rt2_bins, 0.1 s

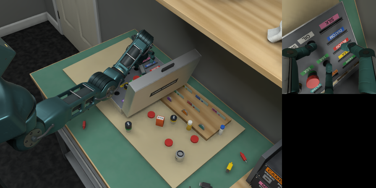R 687 254 940, 39 2 -92, 52 -83 20, 68, tips 0 -43 152, 37 21 152, -37 21 153. Base. Camera 93 -593 1900, 38 55 -75, 84 -55 1

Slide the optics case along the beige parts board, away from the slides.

0 128 128 125 127 132 128 137 128 128 128 128 128 128 128 128 128 128 128 128
